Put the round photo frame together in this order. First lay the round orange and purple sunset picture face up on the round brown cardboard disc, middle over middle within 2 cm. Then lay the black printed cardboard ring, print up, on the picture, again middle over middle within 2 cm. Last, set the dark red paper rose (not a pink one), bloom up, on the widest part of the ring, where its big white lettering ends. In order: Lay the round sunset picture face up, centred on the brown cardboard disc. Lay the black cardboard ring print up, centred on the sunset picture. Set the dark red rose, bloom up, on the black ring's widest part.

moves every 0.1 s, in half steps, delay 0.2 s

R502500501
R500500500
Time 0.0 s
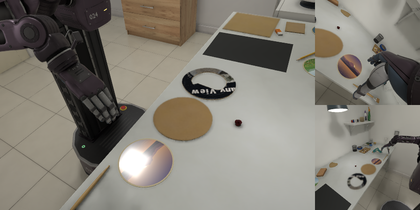C543 R457593344500600500585500447081t513490603i518589604m503590605r489590602l476588586e370553361

R498498496500502500500
R491498489500508500500
R483496478502512501500
R476494468500516503500
R473490459499520502500
R472484453499522502500e490464510
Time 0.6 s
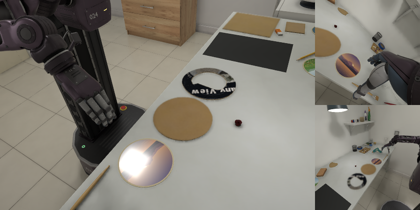C543 R454593341500600501582501442081t513490603i518589604m503590605r489590602l476588586e368551362

R471478448496524502500e493446510
R475474448495524504500e501436508
R484468450493522503500e511442505
R495462448492520501500e520440502
R509458453492518501500e532438500
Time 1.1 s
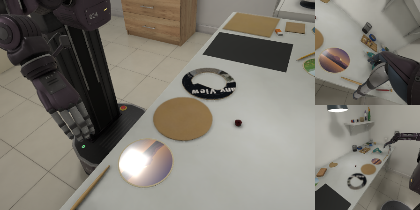C543 R447588328498600499568501427081t513490603i518589604m503590605r489590602l476588586e367539364

R526460460492514501500e544442497
R545464471493510500500
R562470478494506498500
R576478490495502497500e570468488
R586488500496498495500e572482485
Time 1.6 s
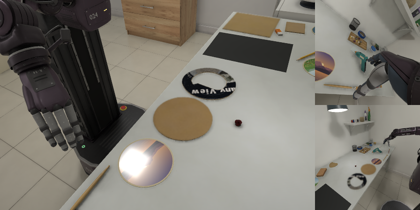C543 R453578317497600493559496419081t513490603i518589604m503590605r489590602l476588586e380524363

R589498509499496494500e572492485
R589506519502494494500e571498487
R585514526505494493500e564504489
R575518526506494495500e556508491
R563518525506494495500e547512492
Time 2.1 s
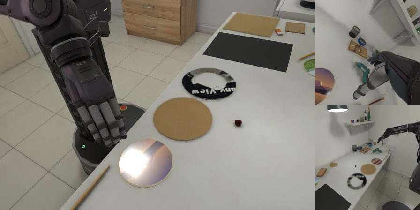C543 R475577318500600492561494421081t513490603i518589604m503590605r489590602l476588586e398521360

R548516522506496495500e536512494
R532510518e522510496
R516504512502498497500
hold
hold
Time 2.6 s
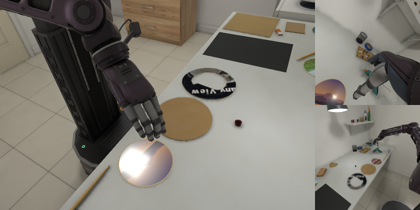C543 R488581323504600497563495422081t513490603i518589604m503590605r489590602l476588586e407523358

hold
hold
hold
R499498504
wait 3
R500500503
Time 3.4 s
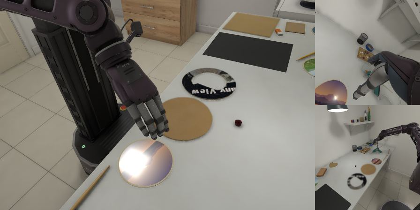C543 R488581324505600498563495423081t513490603i518589604m503590605r489590602l476588586e406523358

R500508503e500510500
R500522503e500524500
R499536502e500538500
R499548502e500546500
R500556503e501552498
R500552503e501552498
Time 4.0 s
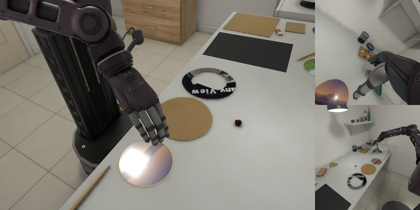C543 R488588324505600498563495423081t513490603i518589604m503590605r489590602l476588586e407530358

R500548503e501550498
R500546503e500548500
R500546503e500548500
R499548502e500550500
R499548502e498550499
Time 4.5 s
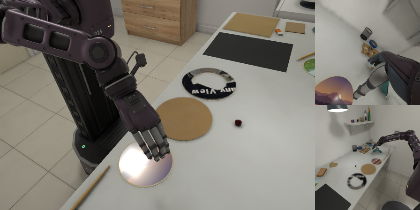C543 R488601324505600498563495423081t513490603i518589604m503590605r489590602l476588586e407542358

R500542503e498546499
R500538503e500544500
R500542503e500546500
R499540502e498546499
R499530502e497542500
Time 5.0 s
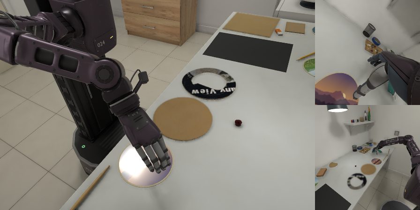C543 R488613324505600498563495423081t513490603i518589604m503590605r489590602l476588586e407554358

R499516502e497526500
hold
hold
hold
hold
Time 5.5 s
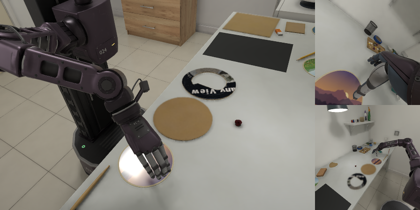C543 R488617324505600498563495423081t513490603i518589604m503590605r489590602l476588586e406559358

hold
R502508501500500503500t500506501i500494501m500493500r500493500l500495503
R504518501504500505500t500512501i500488501m500488500r500488500l500491504
R507526500505500506500t500512501i500487501m500488500r500488500l500491504
R507528497505500506500t500512500i500489500m500488500r500489500l501492504
R507528497505500506500t500512500i500489500m500488500r500488500l500489502
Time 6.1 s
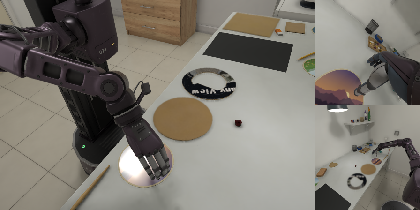C543 R489620324502600500564499423067t513500605i518578606m503579605r490579602l476580590e409560358

R507528497505500506500t500512500i500489500m500488500r500488500
R506528499505500506500t500502500i500501500m500498500r500494500
R506530499505500506500t501513498i500495499m500498499r500495500l500496500
R506530499505500506500t500503500i500496500m500496500r500496500l500496500
R506528499505500506500t500504500i500495500m500495500
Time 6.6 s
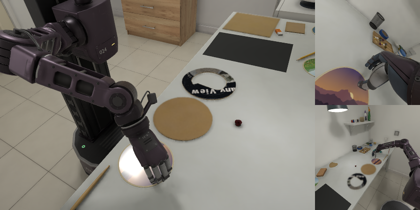C543 R490628323496600505563506423045t513512604i518569606m503569605r490566602l476568592e415562358

R503526500i500497500m500496500r500498500
R502528501502500501500t501515497i500492499m500497499
R502524501t500501500i500499500m500499500
R500522500t500498500
R499512502
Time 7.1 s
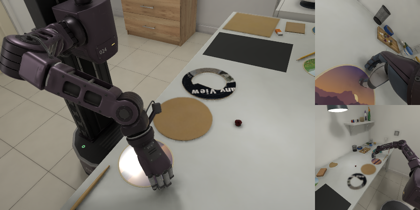C543 R491635322493599508563510423025t513523603i518559605m503562605r490563602l476565592e418566357

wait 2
Ri500502500
hold
R497504505i500503500
R492502511
R483500520i500503501
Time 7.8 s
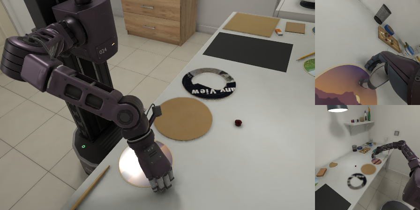C543 R491636323494600507563510423034t513516604i518562605m503563605r490563602l476565592e419566357

R476500530
R471500538i500498500e465494497
R465502542i500497500e461496497
R464502543i500496500e460496498
R464502543e461496499
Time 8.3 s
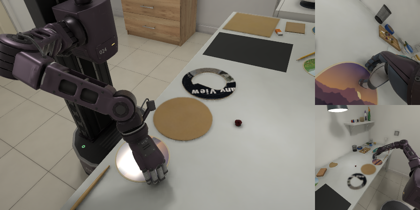C543 R485636329494600507563510423036t513516604i518565605m503563605r490563602l476565592e412564357

R469502540i500497500
R475502531i500497500
R483502520
R492502511
hold
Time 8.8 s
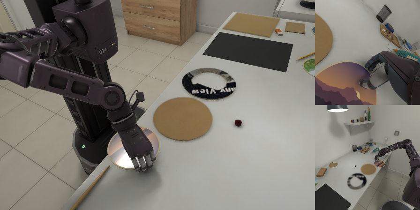C543 R479636337494600507563509423034t513516604i518563606m503563605r490563602l476565592e404563357

Ri500498499
hold
R499498502
R499488502498498499500
R499476502493494495500t500504500i500497500m500496500r500496500l500496500
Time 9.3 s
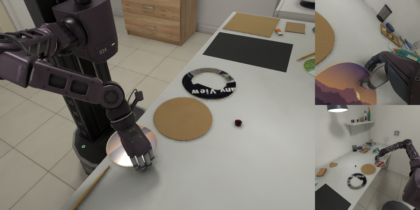C543 R478636338494599508563510423034t513516604i517561605m503563605r490563602l476565592e404563357

R489474509486490488500t500510499i500496500m500497500
R477478518484488481500t500504500i500498500m500496500
R464486526481484474500t501513497i500494499m500496499
R458492529481482472500t500498500i500501500m500499500
R455498532479482471500t500497501
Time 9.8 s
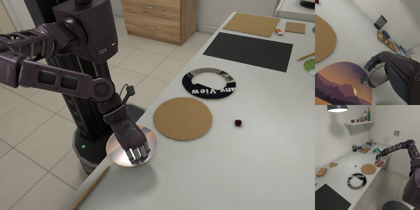C543 R475631340505600497570494429022t513523604i517557605m503559605r490559602l476561592e392566357

R458498531479482471500i500503501
R458498531479480471500
R458500531482480470500e403676561
R458500531482482470500
R455500529479484471500
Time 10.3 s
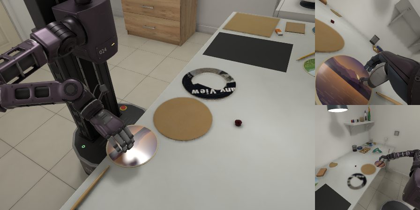C543 R465630347533593483575463445026t513520605i517558605m503559605r490559602l476561592e365600364

R456500528479482471500
R456502528479482471500
R456502528479482471500
R459502527479482471500
R464512523482484470500
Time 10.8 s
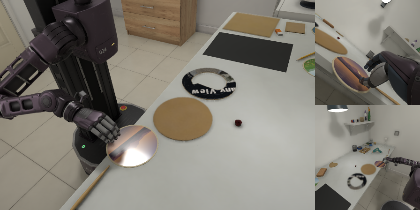C543 R454630354558577475569436465026t513520605i517558605m503559605r490559602l476561592e348621387

R473522517483486468500
R486538510486488465500
R495548504488490465500t500505500i500495500m500495500r500495500l501495500
R511540498491492471500
R523524495492494480500t500502500i500499500m499500500
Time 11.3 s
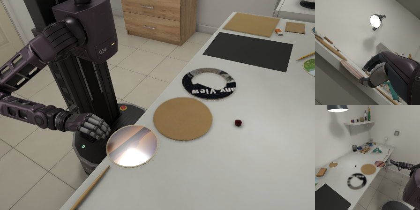C543 R448636357580553473551416483025t513521605i517558605m503558605r490558602l476561592e342624400

R530510492495494487500t501512497i500495498m500498499l500498500
R527502493t500501500i500499500m500499500
R518498496500498497500
hold
hold
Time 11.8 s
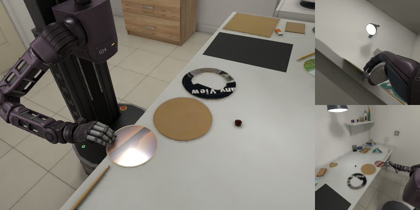C543 R454639355586543474541410488014t513528604i517553605m503554605r490554602l477556592e348631397

hold
hold
hold
R503502500
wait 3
Rt500505500i500495500m500495500r500495500l500495500
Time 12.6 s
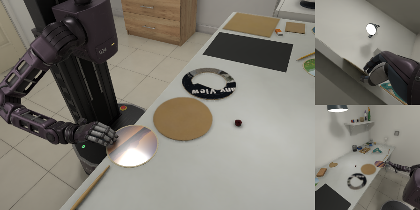C543 R454639355587543474541410488016t513525605i517553605m503554605r490554602l477556592e348631397

hold
Rt500505500i500494500m500495500r500495500l500495500
Rt500505500i500494500m500495500r500494500l500495500
Rt500505500i500494500m500495500r500495500l500495500
Rt500505500i500494500m500495500r500494500l500495500
Rt500502499i500497499m500499500r500494500l500494500
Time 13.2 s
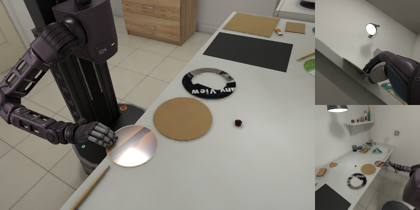C543 R454639355587543474541410488002t513532605i518546606m503547605r490546603l477548592e348631397

Rt500509497i500495498m500499499l500495500
R503500500t501516493i499492496m500497497r500497499
Rt502521491i499491495m500496497r501496498
R502498501i499492496
R503488502t502518492m501498499
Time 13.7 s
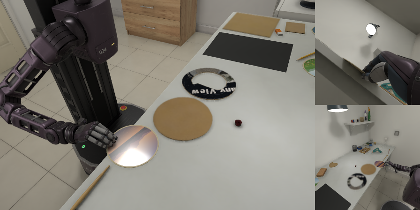C543 R454639355587543474541410488000t513532604i517544606m503544604r489543603l476542592e348631397

R504472501i500490496m501497499
R506442499t502517493
R508416499
R514400500
R523402506500496500500
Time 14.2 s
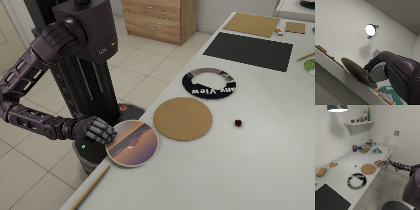C543 R455628355587543474541410488000t514535604i519545606m504544604r490542603l476542592e347628395

R549426520500490500500t501514494i498488495
R576454534500484500500
R596476544500480500500
R604488550500478500500
R607494554500476500500
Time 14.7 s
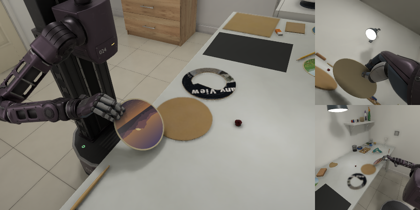C543 R469612361588543483543410492000t514536604i520545606m504544604r490542603l476542592e357629383

R607496554498476499500
R603496551500476500500
R592496546500478500500t500514494i497487494r501496498
R571496535500484500500
R546498525500488500500
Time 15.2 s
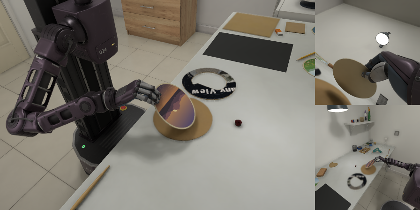C543 R494610374590543500543410500000t514535604i520545606m504544604r490542603l476542592e382634371

R522500513
hold
hold
hold
R503512500
R502526497
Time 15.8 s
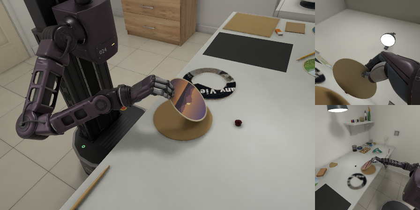C543 R500610377590543505543410502000t514535604i519545606m504544604r490542602l476542592e388634368

R495544494499500504500t499513495
R485554494499500509500
R477556498498500513500
R476552500498500516500
R477548501498500516500
